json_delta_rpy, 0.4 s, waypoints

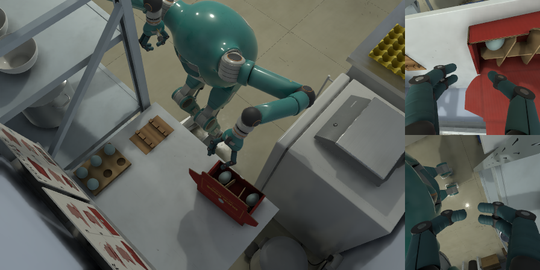R 283 -63 199, 8 0 -100, 97 -25 8, 18, tips 0 -18 130, 12 16 130, -12 17 130. L 410 483 123, 57 -4 -82, 11 99 2, 56, tips 0 37 145, 12 -37 146, -12 -35 147. Base. Camera 843 804 1376, -33 -31 -89, -74 67 4

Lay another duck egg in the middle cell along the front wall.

{"right": {"position": {"x": -0.1, "y": 0.4, "z": 0.2}, "grip": 0.13, "thumb": {"thumb_x": 0.0, "thumb_y": 0.4, "thumb_z": 0.0}, "index": {"index_x": 0.0, "index_y": 0.2, "index_z": 0.1}, "middle": {"middle_x": 0.0, "middle_y": 0.2, "middle_z": 0.1}}, "left": {"position": {"x": 44.4, "y": -79.0, "z": 2.9}, "rotation": {"roll": 20.2, "pitch": 1.4, "yaw": -40.9}, "grip": 0.45, "thumb": {"thumb_x": 0.0, "thumb_y": 0.2, "thumb_z": 0.4}, "index": {"index_x": 0.0, "index_y": 0.2, "index_z": 0.0}, "middle": {"middle_x": 0.0, "middle_y": -0.6, "middle_z": 0.0}}, "base": {"forward": 0.2, "left": -0.5, "turn_left": 0.0}}
